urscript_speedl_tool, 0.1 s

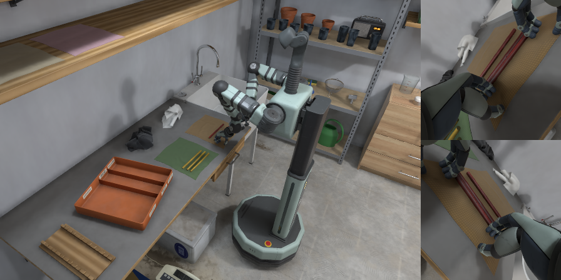R 199 1175 1597, -4 100 1, -90 -4 43, 27, tips 13 21 105, 17 60 106, 4 60 105, -10 60 102. L 111 1176 1460, 0 100 3, 76 1 -65, 29, tips 12 -18 104, 18 -60 105, 4 -60 105, -11 -60 102. Base. Camera 2039, 2 62 78, 100 -3 0

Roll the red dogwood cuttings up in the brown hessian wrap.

speedl(in_tool([0.000, 0.000, 0.000, 0.00, 0.00, 0.00]), a=5) # right
rq_move(149) # right
set_thumb([0.000, 0.000, 0.000]) # right
set_index([0.000, 0.000, 0.000]) # right
set_middle([0.000, -0.012, 0.004]) # right
set_ring([0.000, 0.000, 0.000]) # right
speedl(in_tool([0.000, 0.000, 0.000, 0.00, 0.00, 0.00]), a=5) # left
rq_move(212) # left
set_thumb([0.005, -0.066, -0.020]) # left
set_index([0.000, 0.036, -0.010]) # left
set_middle([0.000, 0.021, -0.005]) # left
set_ring([0.000, 0.000, 0.000]) # left
set_base([0.000, 0.000, 0.00])
